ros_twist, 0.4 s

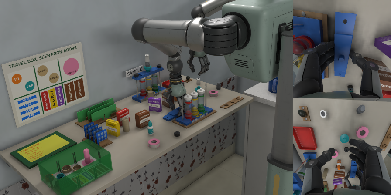R 563 -233 1034, 0 1 -100, -99 -11 0, 38, tips 0 -28 145, 23 27 146, 0 27 146, -23 27 146. L 475 24 925, -4 0 -100, 100 5 -4, 34, tips 0 26 144, 23 -26 146, 0 -26 146, -23 -26 146. Base. Camera -643 1193 1759, 68 -59 -42, -68 -73 -6

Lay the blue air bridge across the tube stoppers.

right_twist: {linear: {x: -0.039, y: 0.105, z: -0.114}, angular: {x: 0.00, y: 0.01, z: -0.21}}
right_gripper: {position: 0.038}
right_thumb: {thumb_x: 0.000, thumb_y: 0.000, thumb_z: 0.000}
right_index: {index_x: 0.000, index_y: 0.000, index_z: 0.002}
right_middle: {middle_x: 0.000, middle_y: 0.000, middle_z: 0.000}
right_ring: {ring_x: 0.000, ring_y: 0.000, ring_z: 0.000}
left_twist: {linear: {x: 0.001, y: 0.000, z: 0.110}, angular: {x: 0.00, y: 0.00, z: 0.00}}
left_gripper: {position: 0.020}
left_thumb: {thumb_x: 0.000, thumb_y: 0.000, thumb_z: 0.000}
left_index: {index_x: 0.000, index_y: 0.000, index_z: 0.000}
left_middle: {middle_x: 0.000, middle_y: 0.000, middle_z: 0.000}
left_ring: {ring_x: 0.000, ring_y: 0.000, ring_z: 0.000}
cmd_vel: {linear: {x: 0.000, y: 0.000}, angular: {z: 0.000}}
